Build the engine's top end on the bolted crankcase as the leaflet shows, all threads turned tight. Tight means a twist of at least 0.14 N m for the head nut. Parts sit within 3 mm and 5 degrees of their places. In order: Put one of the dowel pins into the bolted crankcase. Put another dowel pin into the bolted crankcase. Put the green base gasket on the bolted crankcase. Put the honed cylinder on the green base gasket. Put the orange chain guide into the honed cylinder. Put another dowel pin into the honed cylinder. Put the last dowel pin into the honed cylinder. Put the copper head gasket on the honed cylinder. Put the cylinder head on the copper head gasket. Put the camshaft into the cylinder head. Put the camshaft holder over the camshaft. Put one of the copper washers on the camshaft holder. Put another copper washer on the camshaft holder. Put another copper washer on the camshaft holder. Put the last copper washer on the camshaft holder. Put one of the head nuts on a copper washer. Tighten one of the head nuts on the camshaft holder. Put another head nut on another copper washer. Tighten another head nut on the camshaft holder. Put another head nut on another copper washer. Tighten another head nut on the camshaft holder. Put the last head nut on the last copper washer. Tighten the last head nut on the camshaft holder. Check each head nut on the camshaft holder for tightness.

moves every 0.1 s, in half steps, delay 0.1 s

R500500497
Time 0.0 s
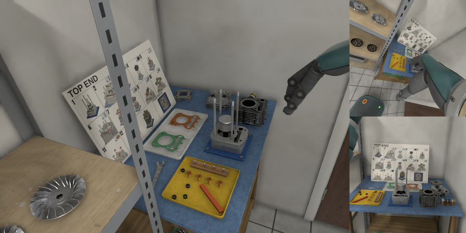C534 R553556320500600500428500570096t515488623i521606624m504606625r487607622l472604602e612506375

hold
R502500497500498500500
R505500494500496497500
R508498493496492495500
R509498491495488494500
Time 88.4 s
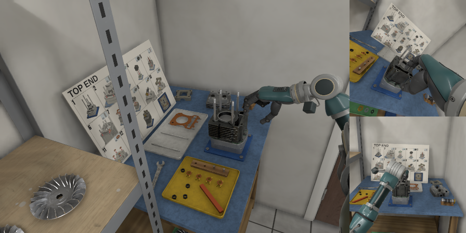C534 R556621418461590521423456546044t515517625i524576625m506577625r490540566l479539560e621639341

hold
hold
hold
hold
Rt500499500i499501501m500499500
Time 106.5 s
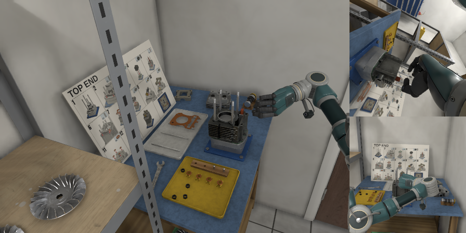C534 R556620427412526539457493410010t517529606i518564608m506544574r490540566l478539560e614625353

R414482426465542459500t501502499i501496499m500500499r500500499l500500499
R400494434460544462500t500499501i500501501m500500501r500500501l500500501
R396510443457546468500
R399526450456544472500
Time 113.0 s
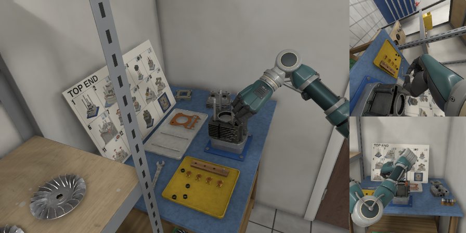C534 R540618408449583520443485419000t517536606i519554608m507544567r490541559l479541554e620614364

R487532530498482498500e485476540
R485522514500490498500
R493508503
hold
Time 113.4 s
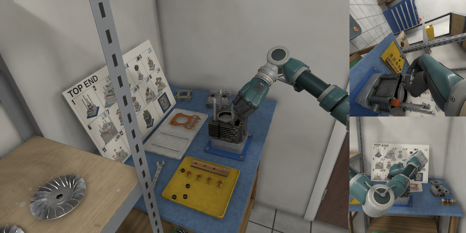C534 R543622417446584510460485410000t517536606i519554608m507544567r490541559l479541554e619607373

Rt501502499
hold
Rm500500501
hold
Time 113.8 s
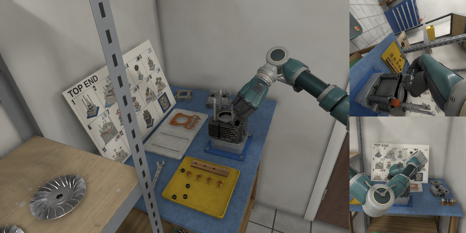C534 R543622417446584511460485410000t518536606i519554608m507544567r490541559l479541554e619607373

Rt500503499i501497499
Rm500500499
Ri501496498
hold
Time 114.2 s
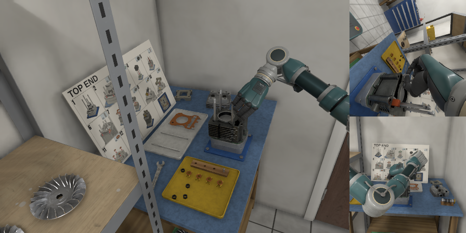C534 R543622417446584511460486410000t518536606i519554608m507544567r490541559l479541554e619607373

hold
R502502500
R504504503
R504504503
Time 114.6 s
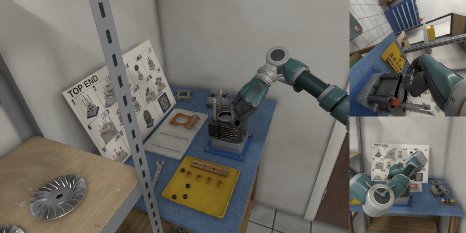C534 R543622417446584511460486410000t518536606i519553608m507544566r490541559l479541554e619608373

R502504502
R500506500
R498508500
R498510500
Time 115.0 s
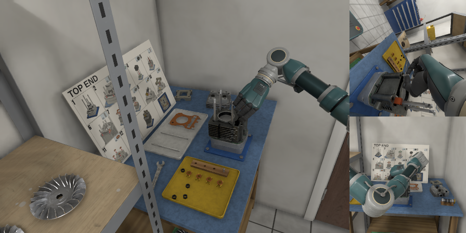C534 R543623418446583511460486410000t518536606i519553608m507544566r490541559l479541554e619608373

R498508498
R496508497498500500500
hold
R496502499i500497499
